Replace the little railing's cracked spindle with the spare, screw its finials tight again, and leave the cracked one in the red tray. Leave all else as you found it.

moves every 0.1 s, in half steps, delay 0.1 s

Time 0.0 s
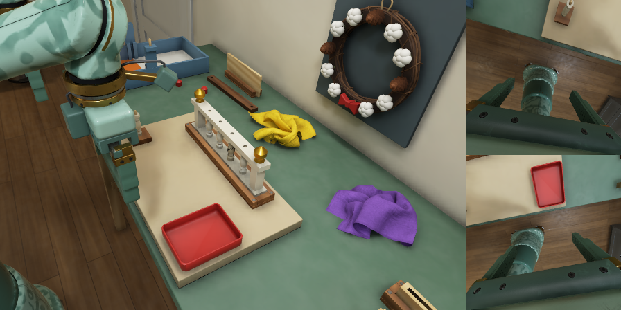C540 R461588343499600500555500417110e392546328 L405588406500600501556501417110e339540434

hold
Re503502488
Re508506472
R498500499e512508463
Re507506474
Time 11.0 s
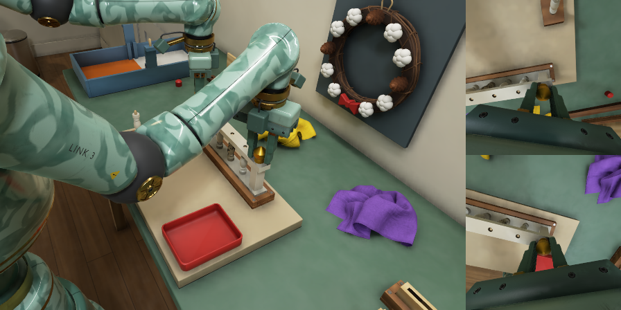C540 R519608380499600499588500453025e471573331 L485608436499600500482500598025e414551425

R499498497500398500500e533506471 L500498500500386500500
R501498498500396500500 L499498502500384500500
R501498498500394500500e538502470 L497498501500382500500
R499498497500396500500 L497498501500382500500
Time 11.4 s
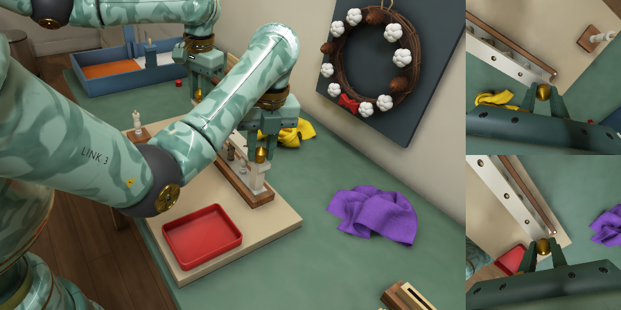C540 R519608380499600499597501526025e476574326 L485608435500600500415500552025e414552425

R500498496500396500500 L499498502500382500500
R500500496500396500500e540494471 L499498502500384500500
R500500496500396500500 L496498502500384500500
R500500496500396500500 L496498502500384500500
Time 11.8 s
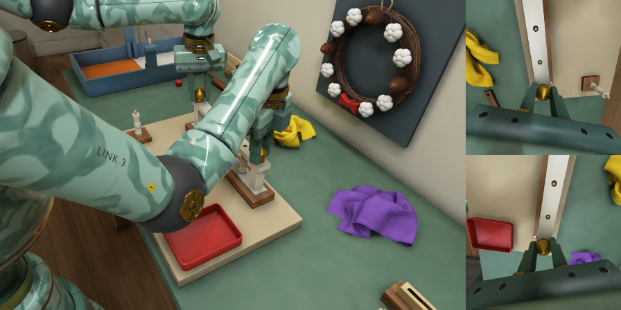C540 R519608380500600500551500586025e484573320 L485608435500600500405500468025e414553424

R500500496499396502500 L496498502500384500500
R500500496499396502500 L496500502500384500500
R500500496500398500500e523490486 L496500502499384502500
R502500497500396500500e509496494 L496500502499382502500
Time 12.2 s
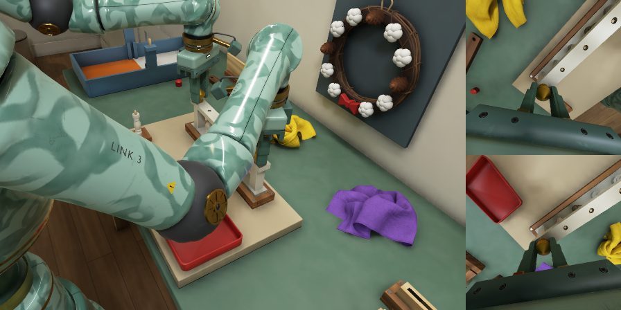C540 R519608380499600500468500595025e491571315 L486608436501600501473501404025e414555422

R502500497500396500500e501500498 L496500500499382502500
R501500498500396500500e501502498 L496500500499384502500
R501500498502396501500e500500500 L496500500499384502500
R499500497502396501500e498500499 L496500500499384502500
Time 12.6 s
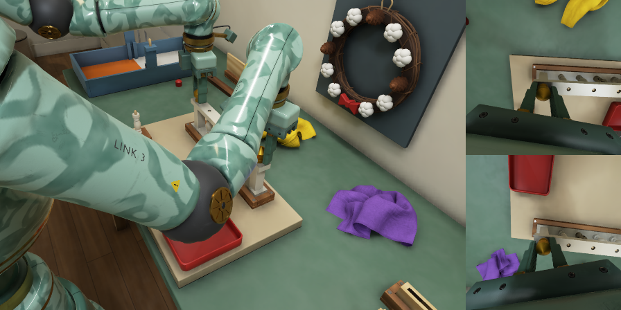C540 R519608380500600499411500546026e492571315 L486608436500600501556500417025e415556420

R499500497502396501500e498500499 L497500498500384500500
R498500499502396501500e500502500 L497500498500384500500
R498500499501398503500e499502502 L497500498500384500500
R498500499501398503500e503498499 L497500498499382502500
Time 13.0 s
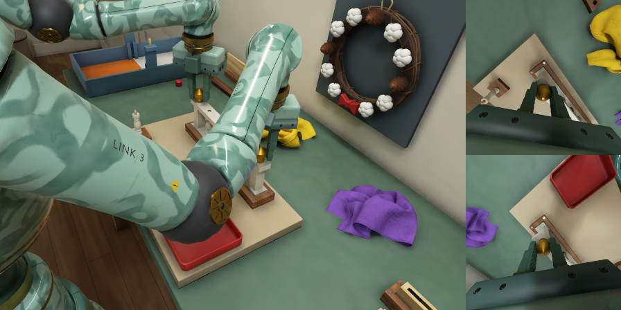C540 R519608380500600500404500470025e492571315 L485608436500600501599500489025e415557418

R498500499501398503500e504498498 L498500496500384500500
R497500498499402502500e502500501 L499498497500390500500
R497500498499434502500 L499500497500426500500
R498500499499468502510 L499500497500464500510
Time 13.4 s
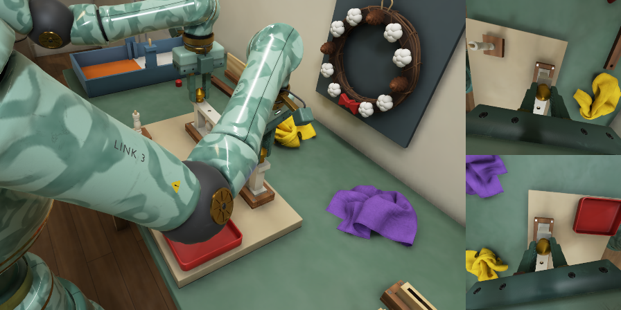C540 R519608380500600500439500420025e492571315 L485608436499600501583500556025e416559415

R498500499499488502500 L499500497500488500500
hold
L500498500500500500500
R500498500500508500500 L500498500500508500500
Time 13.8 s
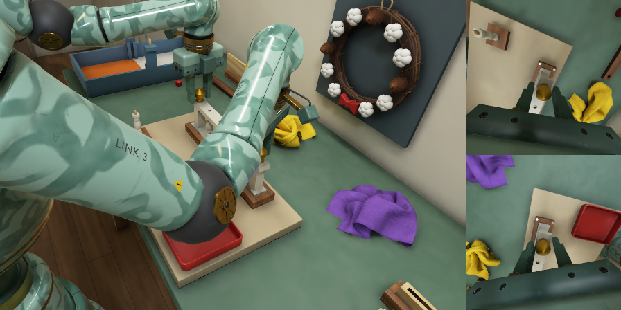C540 R519608379499600499447499415035e493570315 L485608436499600501577500564035e416559414

R500498500500550500500 L500498500500550500500
R498500499500594500500 L498498499500594500500
R498500499501614498500 L498498499500614500500
R500498500499618497500 L499500502500618500500
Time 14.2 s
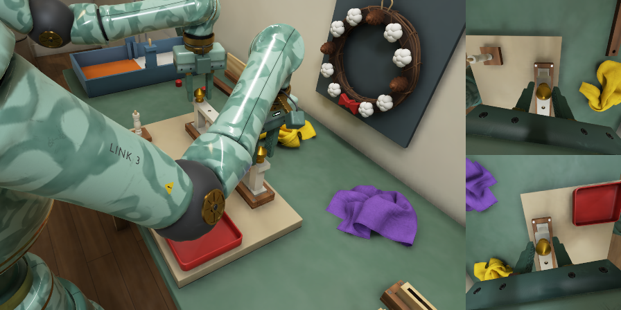C540 R519608379499600500409499459035e487573318 L485608436500600501599500511035e415558416

R500498500498618499500 L500500500500620500500
R500498500500620500500 L500500500500620500500
R499500502500618500500 L498498499500618500500
R499500502498618499500 L498498499500620500500
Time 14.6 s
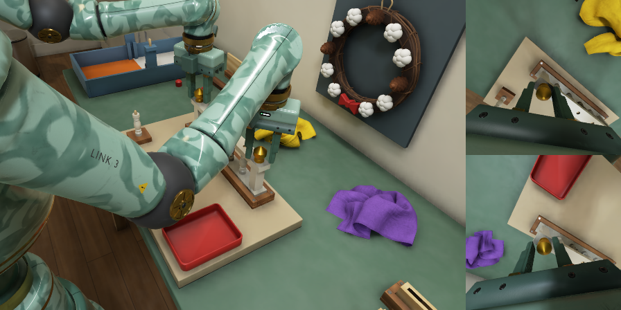C540 R519608379498600500411498546035e478574324 L485608436500600501571501429035e414557419

R500498500499618497500 L500498500500618500500
R500498500499620497500e463494529 L500500500499620502500
R500498500498620499500 L498500499500620500500
R501498498500618500500e486496515 L499500497500620500500
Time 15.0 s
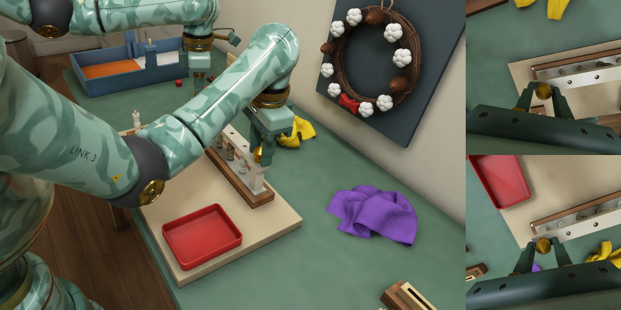C540 R519608379499600500469500595035e471574329 L485608436500600500500500400035e414555421

R498500499500618500500e499502502 L498498499500620500500
R501500498498618499500e500500500 L500498500500618500500
R500498500498620499500e500498500 L500498500500620500500
R500498500500620500500e504500498 L498500499500620500500
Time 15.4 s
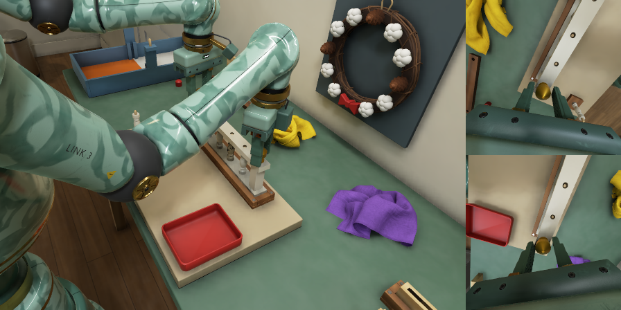C540 R519608379500600499554501584035e469573331 L485608436500600500423500437035e414554423

R500500500500620500500e505502496 L498500499500620500500
R500500500500620500500e500500500 L500498500500620500500
R498498499500618500500e496498502 L500498500500618500500
R498498499500618500500e500500500 L500498500501618498500
